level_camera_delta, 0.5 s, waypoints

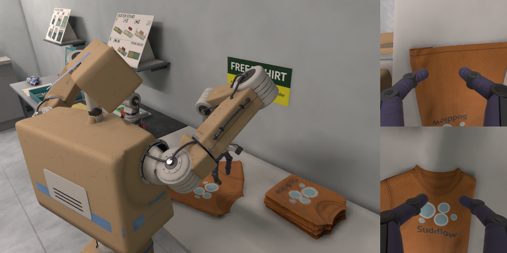R 93 647 893, 12 99 -1, -56 6 -82, 46, tips 0 -32 146, 0 31 146. L -261 647 1136, 1 100 7, 56 -6 83, 45, tips 0 31 146, 0 -31 147. Base. Camera 1579, -2 44 90, 100 5 0

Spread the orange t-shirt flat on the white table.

R548493569502499508500t500499500i500501500 L547492569497500499500t500501500i500500500 B500500500
